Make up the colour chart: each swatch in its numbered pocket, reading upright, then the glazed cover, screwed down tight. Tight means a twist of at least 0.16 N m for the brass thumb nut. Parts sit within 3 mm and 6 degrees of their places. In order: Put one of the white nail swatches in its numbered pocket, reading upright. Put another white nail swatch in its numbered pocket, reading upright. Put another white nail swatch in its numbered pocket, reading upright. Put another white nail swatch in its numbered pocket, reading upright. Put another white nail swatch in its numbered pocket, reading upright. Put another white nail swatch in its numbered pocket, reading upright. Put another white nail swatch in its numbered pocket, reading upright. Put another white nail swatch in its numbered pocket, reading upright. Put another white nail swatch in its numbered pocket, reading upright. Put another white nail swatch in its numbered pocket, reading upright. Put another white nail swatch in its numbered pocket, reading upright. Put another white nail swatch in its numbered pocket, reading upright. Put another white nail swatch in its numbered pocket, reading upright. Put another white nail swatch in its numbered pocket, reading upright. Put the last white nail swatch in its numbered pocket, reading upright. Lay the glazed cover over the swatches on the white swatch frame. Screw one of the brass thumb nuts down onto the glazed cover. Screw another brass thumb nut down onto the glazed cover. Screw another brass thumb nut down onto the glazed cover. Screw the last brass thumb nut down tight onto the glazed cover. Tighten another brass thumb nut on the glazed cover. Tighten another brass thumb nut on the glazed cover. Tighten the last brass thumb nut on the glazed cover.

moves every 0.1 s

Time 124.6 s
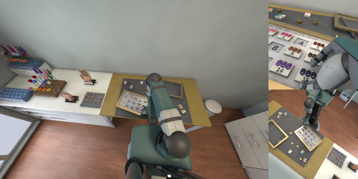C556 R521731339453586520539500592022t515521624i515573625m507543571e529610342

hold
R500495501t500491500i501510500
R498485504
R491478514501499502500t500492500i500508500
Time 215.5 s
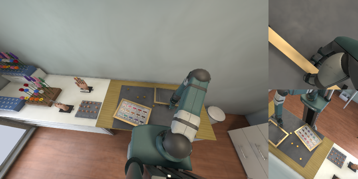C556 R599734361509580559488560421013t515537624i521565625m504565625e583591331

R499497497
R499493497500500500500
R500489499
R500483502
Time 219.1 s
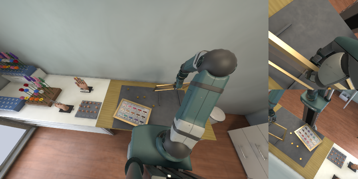C556 R592669381497580560504560420002t515542623i521558624m505561624e565551310

R457499488500475500500
R457499487500475500500
R458499487500475500500
R459499486500474500500
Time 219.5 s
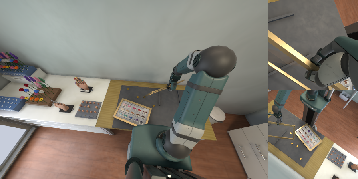C556 R574669376477580555531560426002t515543623i521559625m504560624e558547306

R459499486500474500500
R459499485500474500500
R460499484500474500500
R460499483500474500500
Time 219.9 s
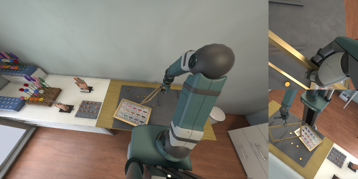C556 R556669369458580543556560443002t515543623i521559625m504561624e552543303

R461499482500474500500
R462499481500473500500
R463499481500473500500
R463499481500473500500
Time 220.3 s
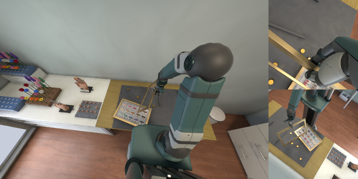C556 R540669361445580524573560467002t515543623i521559625m504561624e546541299

R463499480500473500500
R464499480500473500500
R465499479500472500500
R466499479500472500500
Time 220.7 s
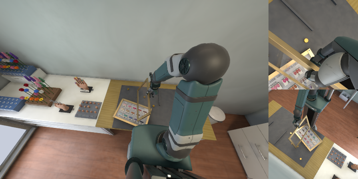C556 R525669351440580502580560498002t515543623i521559625m504561624e541539295

R466499478500472500500
R467499477500471500500
R467499476500471500500
R468498477500471500500
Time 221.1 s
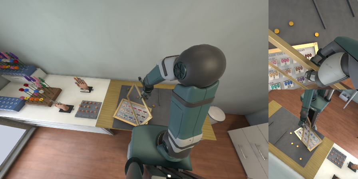C556 R511669341444580478574560530002t515543623i521559625m504561624e536538291

R468499476500471500500
R469499476500470500500
R470499476500471500500i499491497m501496499
R472499476500472500500
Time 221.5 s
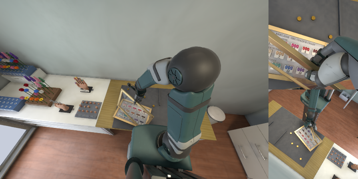C556 R500669331456580459558560555002t515543623i521559625m504561624e531537288

R475500478500474500500
R482505484500480500500
R489510490500488500500
R496514496500494500500
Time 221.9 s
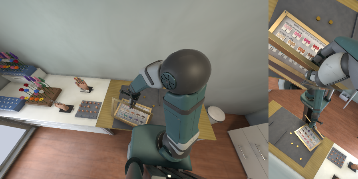C556 R491671322472580447537560571001t515543623i520558625m505560624e526538288

R499513499
R500509500
hold
hold
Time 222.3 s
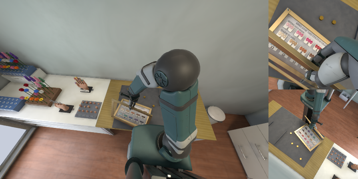C556 R491675321473580446535560572002t515543623i520558625m505560624e524540290

R501499500
hold
hold
R499507503499499500500
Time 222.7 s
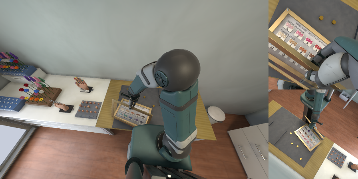C556 R491675321473580446535560572002t515543623i520558625m505560624e524540290

R498514506499497500500
R498516507
R500512506
R502506504
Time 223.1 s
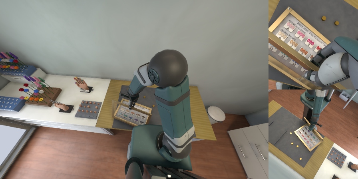C556 R490681324475580445534560572002t515543623i520558625m505560624e521544296

R503502504
R502502505
R502502506
R502501505
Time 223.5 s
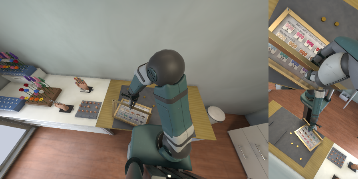C556 R491682326475580445534560572002t515543623i520558625m505560624e520545298

R503501505
R502501504
R501501504
hold
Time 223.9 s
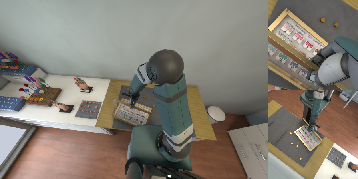C556 R492683328475580445534560572001t515543623i520558625m505560624e520546299

R501499501
hold
hold
R501500502t502511496i500493498
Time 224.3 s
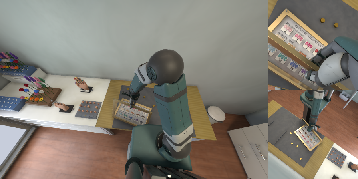C556 R492683328475580445534560572001t515543623i520558625m505560624e520546299

R502501505t501508497i501494498m499498499
R504504510t501506498i501496499
R506507515500499500500t501505499m500499500
R508511520t501504499i500497499m500499500
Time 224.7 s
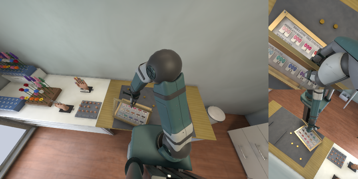C556 R493685332475580445533560572002t515543623i522559625m504560624e520547302

R509514523t501503499i499498499
R509518525500499500500t500503499i499497499
R509520525
R509524523501499500500t500502499
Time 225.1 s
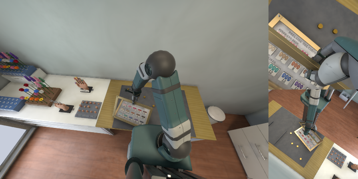C556 R496692341476579444532561573002t515543623i521559625m504560624e520554312

R509526522501499501500
R509526520
R508526519500499500500t500501500
R507527517500499500500m500497499
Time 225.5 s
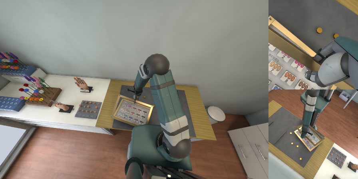C556 R500703350477580444531561573003t515542623i521560625m504561625e521564321

R506528515501499500500
R505529513i500496499m500498499
R505529511501499500500
R504527509501499500500
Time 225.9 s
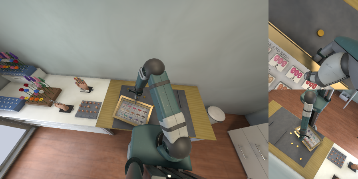C556 R502715355478579443530561573007t515540624i521562626m504561625e520575329

R502523506m500499499
R501516503
R501510501502499500500
R501504501
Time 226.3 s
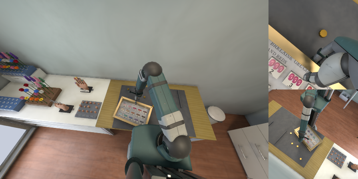C556 R503723357478580443530561574009t515538625i521563626m504561625e520582332

hold
R500500500
hold
Rt501509497i500492498
R500500499501501500500t501511496i500490497
hold
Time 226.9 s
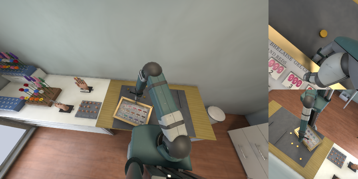C556 R503723357478580444530560574009t515538624i522563626m504561625e520582332

R501500499t501511496i499490497
hold
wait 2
R499502498500499500500t501506499i500495499m500499500
R498504497500498500500t500500501i500499500m500500501
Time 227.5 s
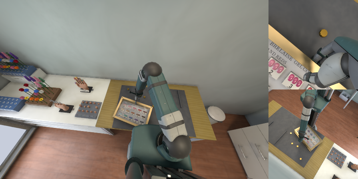C556 R502724357478580443529561574010t515538624i521564626m504562625e520582332

R498505498t500498500i500502500m500502500
R499504500t500495500i500502500m500504500
R500504501501499500500t500488499i500505499m500509499
R501504502t500486500i500505499m500509500
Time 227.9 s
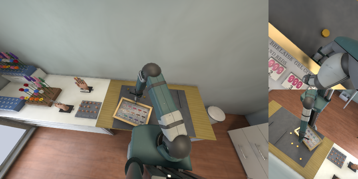C556 R502726357479580443528560575023t515531624i522570626m504568625e520584333

R502504503t500491500m500505500
R502503503t500497500i499501499
R501503503
R501502504i499499499
